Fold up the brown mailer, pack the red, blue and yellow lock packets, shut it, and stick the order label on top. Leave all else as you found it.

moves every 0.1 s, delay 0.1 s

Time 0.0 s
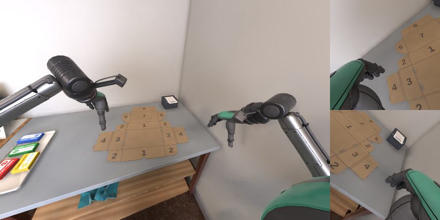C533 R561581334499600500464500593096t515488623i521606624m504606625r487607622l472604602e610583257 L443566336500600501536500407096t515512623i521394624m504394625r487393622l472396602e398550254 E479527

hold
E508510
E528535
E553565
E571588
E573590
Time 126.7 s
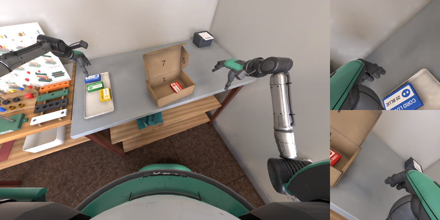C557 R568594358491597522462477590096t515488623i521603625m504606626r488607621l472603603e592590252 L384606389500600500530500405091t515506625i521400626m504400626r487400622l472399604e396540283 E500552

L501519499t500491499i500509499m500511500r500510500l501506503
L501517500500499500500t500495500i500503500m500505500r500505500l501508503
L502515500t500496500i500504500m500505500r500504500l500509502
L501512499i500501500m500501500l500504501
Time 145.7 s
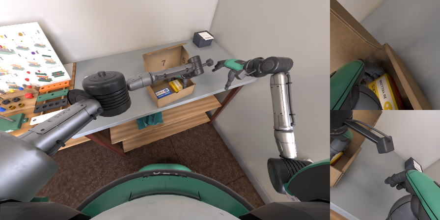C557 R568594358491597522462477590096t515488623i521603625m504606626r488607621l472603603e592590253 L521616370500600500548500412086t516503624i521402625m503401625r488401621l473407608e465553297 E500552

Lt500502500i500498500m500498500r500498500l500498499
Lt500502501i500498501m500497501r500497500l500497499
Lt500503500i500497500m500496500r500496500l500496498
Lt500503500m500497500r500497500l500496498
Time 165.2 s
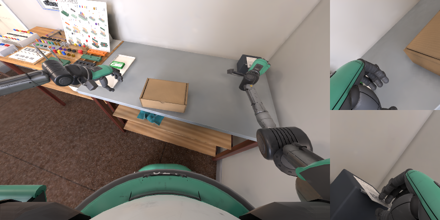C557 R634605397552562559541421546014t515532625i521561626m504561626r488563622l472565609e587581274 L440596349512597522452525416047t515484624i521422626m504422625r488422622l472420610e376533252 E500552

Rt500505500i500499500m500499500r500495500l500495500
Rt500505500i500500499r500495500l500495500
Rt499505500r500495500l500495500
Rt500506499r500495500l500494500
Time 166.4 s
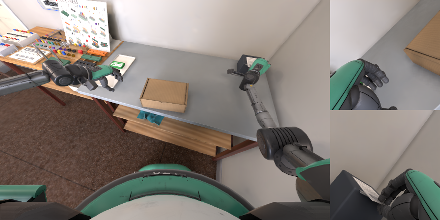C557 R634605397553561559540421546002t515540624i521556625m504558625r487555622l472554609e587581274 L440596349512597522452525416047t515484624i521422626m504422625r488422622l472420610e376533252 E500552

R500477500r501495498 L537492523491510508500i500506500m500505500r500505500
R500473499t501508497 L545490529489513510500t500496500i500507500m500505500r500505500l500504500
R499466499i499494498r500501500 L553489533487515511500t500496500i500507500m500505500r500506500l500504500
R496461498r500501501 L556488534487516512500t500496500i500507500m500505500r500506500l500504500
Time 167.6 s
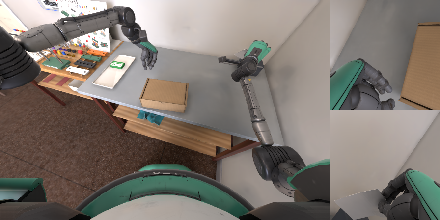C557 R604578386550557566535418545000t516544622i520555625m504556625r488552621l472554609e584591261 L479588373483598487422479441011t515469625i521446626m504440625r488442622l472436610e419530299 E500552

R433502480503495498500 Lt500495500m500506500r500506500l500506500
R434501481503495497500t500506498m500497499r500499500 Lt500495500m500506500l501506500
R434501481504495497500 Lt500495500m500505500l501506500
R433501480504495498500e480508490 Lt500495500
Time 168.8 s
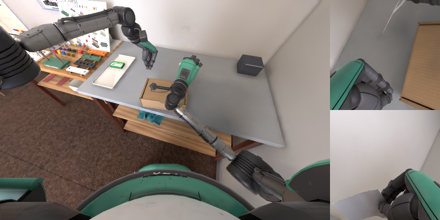C557 R525577361541541582519409537000t515544623i520555625m504556625r488551621l472554609e566597258 L479588373483598487422479440000t515458624i521449626m504451625r488449622l473447610e419530299 E500552

R472500492502498499500
R480500494501498499500
R483500495
R485500496501499500500
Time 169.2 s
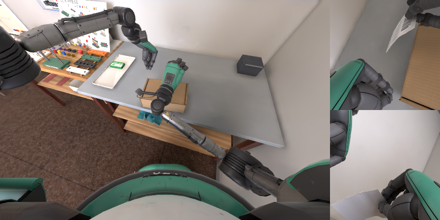C557 R511577357539538584516408535000t515544623i520555625m504556625r488551621l472554609e559597259 L479588373483598487422479440000t515459624i521449626m504451625r488449622l473447610e419530299 E500552

R490500497501499500500
Lt500497499
hold
hold
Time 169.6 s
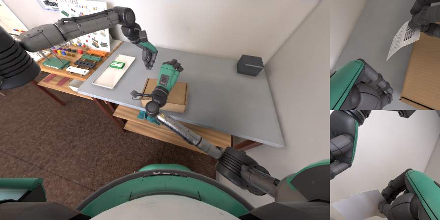C557 R508577356538537585515407534000t515544623i520555625m504556625r488551621l472554609e557597259 L479588373483598487422479440000t515459624i521449626m504451625r488449622l473447610e419530299 E500552

B500502498
B498509492
B496518483
B494528474
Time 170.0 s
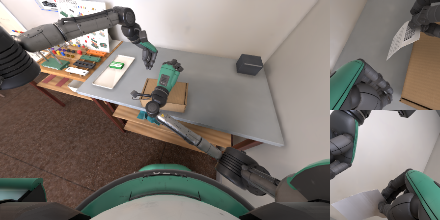C557 R507577356538538585516407534000t515544623i520555625m504556625r488551621l472554609e556597259 L479588373483598487423479441000t515459624i521449626m504451625r488449622l473447610e418530298 E500552

B493537467
B492544461
B491549457
B491551454
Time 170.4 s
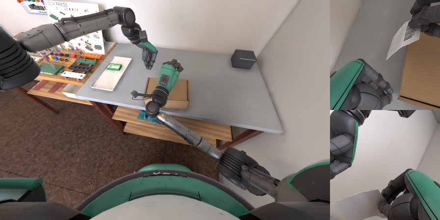C557 R508577356538537585515407534000t515544623i520555625m504556625r488551621l472554609e559597261 L479588373483598487422479440000t515459624i521449626m504451625r488449622l473447610e421530298 E500552

B491552453
Rt501506498i500493497m500497498r500499500 B491551454
B491547457
B492542462
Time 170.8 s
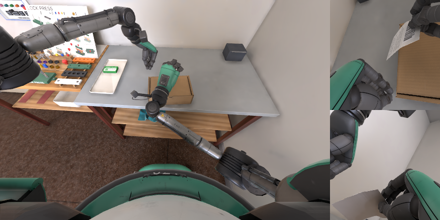C557 R508577356538537585515407534000t515544623i521555625m504555624r488551621l472554609e560597261 L479588373483598487422479440000t515459624i521449626m504451625r488449622l473447610e421530298 E500552

B494534469
B495526476
B497516485
L503500500
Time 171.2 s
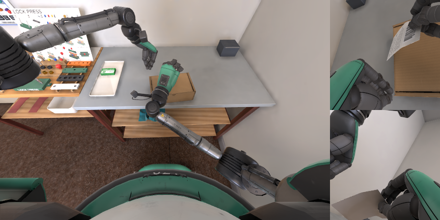C557 R508577356538537585515407534000t516544623i521555624m504555624r488550621l472554609e558597259 L479588373484598487422479440000t515459624i521449626m504451625r488449622l473447610e420530299 E500552

hold
hold
hold
hold
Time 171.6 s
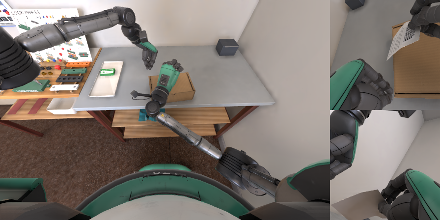C557 R507577356538538585515407534000t516544623i521555624m504555624r488550621l472554609e557597259 L479588373483598487422479440000t515459624i521449626m504451625r488449622l473447610e419530299 E500552

R499501498500499500500
R501510493500493500500
R503520487500488500500 L503500499
R504524488500489500500 L513502498500499500500
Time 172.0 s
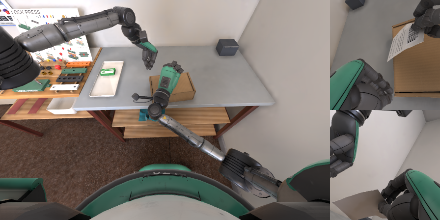C557 R508581353531537588512407535000t516544623i521555624m504555624r488550621l472554609e563598256 L479588373483598487423479440000t515459624i521449626m504451625r488449622l473447610e420530299 E500552

R502522492 L524505496500498500500
R501520496500498500500 L533508495500498500500
R500520498 L537511495500497500500
R501520498 L536513497
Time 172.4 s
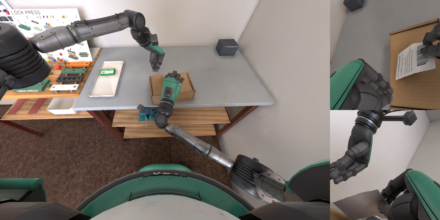C557 R508589351526537589510407536000t516544623i521555624m504555624r488550621l472554609e567598254 L490591372484598486424479439000t515459624i521449626m504451625r488449622l473447610e424531300 E500552

R501520498 L532514500
R501520498 L527515502e525505504
R500518498 L523515503
R500511498 L515513502
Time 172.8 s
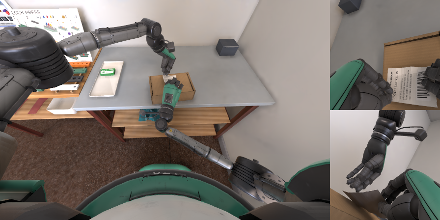C557 R508598351526537589510407536000t516544623i521555624m504555624r488550621l472554609e567598253 L502597372484598486425479437000t515459624i521449626m504451625r488449622l473447610e434533303 E500552

R500504499 L507512500
L502510500
L500510500
L500510500
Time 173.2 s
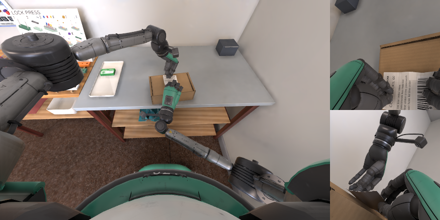C557 R508600350526537589510407536000t516543623i521555624m504555624r488550621l472554609e567599252 L505602372484598486425479437000t515459624i521449626m504451625r488449622l473447610e439536303 E500552

L500510500
Ri500495499m500497499 L499510500500500500500t501496499
L498509499
Li500499500m500499500
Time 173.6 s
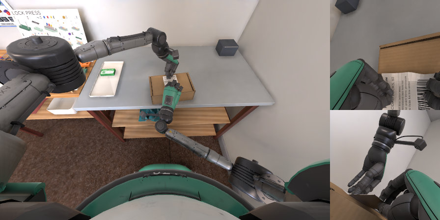C557 R508600351526537589510407536000t516543623i521554625m504556624r488550621l472554609e567599253 L506603373485598487425480437000t514461624i521453624m504452625r488449622l473447610e440537304 E500552

Lt501495498
hold
hold
Lt501496499i501498501
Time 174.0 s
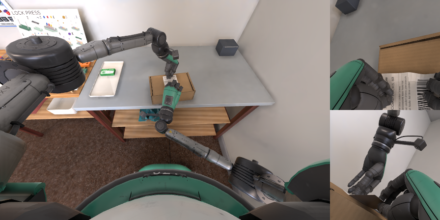C557 R508599351526537589510407536000t516542623i521553625m504556624r488550621l472554609e567599253 L506603373485598487425480437000t514461624i521452624m504452624r488449622l473447610e440537304 E500552

R501500502
hold
hold
hold
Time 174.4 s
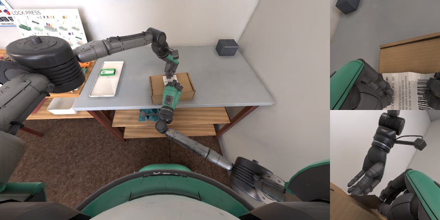C557 R508599351526537589510407536000t516542623i521553625m504556624r488550621l472554609e567599253 L506603373485598487425480437000t514461624i521452624m504451624r488449622l473447610e440537304 E500552

R500499502t500504499i500498499m500498499
R500497504t500499500i500499500m500499500 Lt501497498
R500496504i500501500m500501500r500501500l500501500
R500497505t500498500i500502500m500502500r500502500l500502500
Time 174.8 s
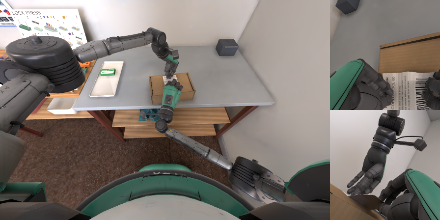C557 R508598351526537589510407536000t516541624i521554625m504556624r488550621l472554609e567599253 L506603373485598487425480437000t514461624i521452624m504451624r488449622l473447610e440537304 E500552

R500497504t500498500i500503500m500504500r500503500l500503500 Li500497501
R499496504t500497500i500503500m500504500r500504500l500504500
R499496503t499488500i500509500m500509500r500508500l499511500 Li501497501
R499497502t499486500i500509500m500507500r500509500l500511500
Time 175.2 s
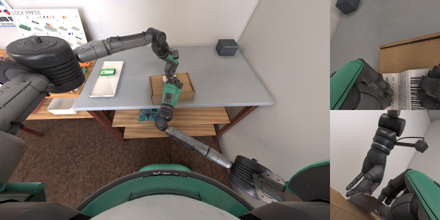C557 R508597353526537589510407536007t516537624i521558625m504561624r488555621l472559609e566598254 L506603373485598487425480437000t514461623i521453624m504451624r488449622l473447610e440537304 E500552

R501498494t499486501m500505501r500510500l500508500 Li501497501
R502499484t500490501r500508500l501504500 Lt500497499
R503500478499499500500
R504501477498498500500t500501500
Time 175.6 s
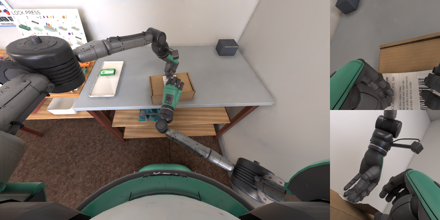C557 R509596347525538589510407536028t515523624i521565625m504566625r488566621l472568609e569599250 L506603373485598487425480437000t514461623i521453624m504452624r488449622l473447610e440537304 E500552

R506504476494493501500t500505500e525499484
R508506475490489502500e535495482
R508506476489488502500
R507505479490489502500 Li501496501
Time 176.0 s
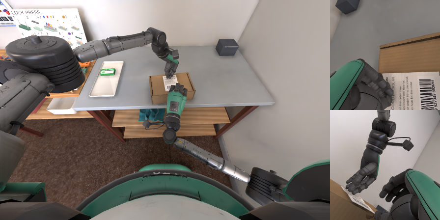C557 R511598337513548587507412548023t515527624i521565625m504566625r488566621l472568609e581597243 L506603373485598487425480437000t513461623i521453624m504452624r488449622l473447610e439537304 E500552

R503504488
R501502496498498501500
hold
hold
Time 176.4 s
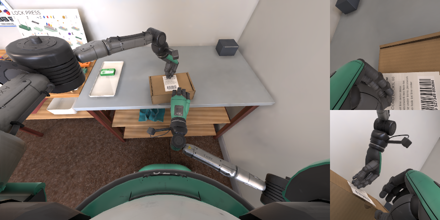C557 R512600333507553585505415553023t515528624i521565625m504566625r488566621l472568609e585596241 L506603373485598487425480437000t514461623i522452624m504452624r488449622l473447610e439537303 E500552

R499512500497500500500
R498523499494501500500
R498528501492501501500
R499526504493500501500
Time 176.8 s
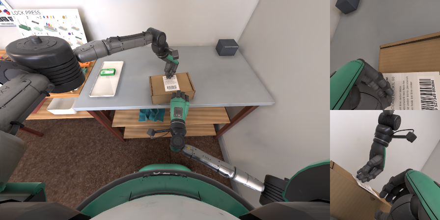C557 R512607333508558581506419558023t515528624i521565625m504566625r488566621l472568609e584597240 L506603373485598487425480437000t514461623i522452624m504452624r488449622l473447610e440537304 E500552

R499519508 L498506498
R499512511498500500500 L498505497
R499505508 L499505488
L501505478i500498501
